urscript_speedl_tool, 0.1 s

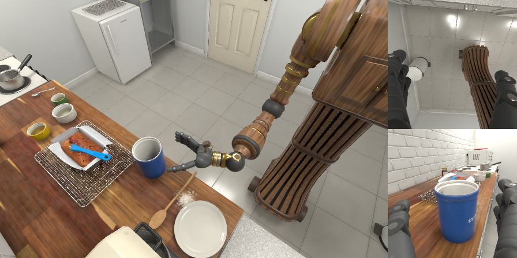R -84 658 416, -99 -6 16, 16 -3 99, 126, tips 0 -75 145, 23 74 147, 0 74 147, -23 74 147. L 696 438 28, 0 100 0, -80 0 60, 126, tips 0 76 145, 23 -74 147, 0 -74 147, -23 -74 147. Camera 835, -1 78 63, 100 2 0

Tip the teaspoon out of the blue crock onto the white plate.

speedl(in_tool([-0.043, -0.028, 0.013, -0.32, -0.62, 0.14]), a=5) # right
rq_move(0) # right
set_thumb([0.000, 0.000, 0.000]) # right
set_index([0.000, 0.000, 0.000]) # right
set_middle([0.000, 0.000, 0.000]) # right
set_ring([0.000, 0.000, 0.000]) # right
speedl(in_tool([0.000, 0.000, 0.000, 0.00, 0.00, 0.00]), a=5) # left
rq_move(0) # left
set_thumb([0.000, 0.000, 0.000]) # left
set_index([0.000, 0.000, 0.000]) # left
set_middle([0.000, 0.000, 0.000]) # left
set_ring([0.000, 0.000, 0.000]) # left
